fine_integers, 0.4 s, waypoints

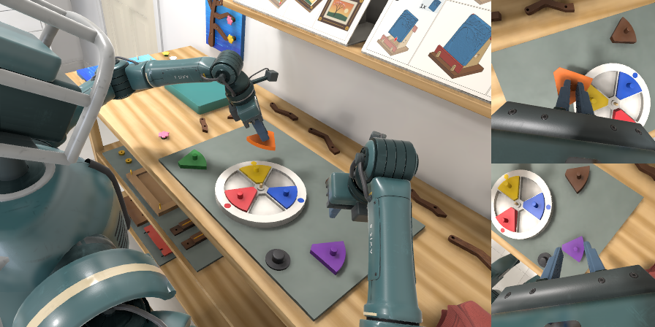R 498 -230 141, 28 32 -91, 75 -66 0, 40. L 579 104 103, 41 -23 -88, -52 -85 -2, 12. Base. Camera 29 -480 628, 51 60 -62, 79 -62 5
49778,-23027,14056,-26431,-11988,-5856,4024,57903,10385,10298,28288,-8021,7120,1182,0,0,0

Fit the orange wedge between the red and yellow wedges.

49777,-23030,14055,-26433,-11989,-5857,4024,54155,8847,10475,24875,-13868,6150,0,4,1,0
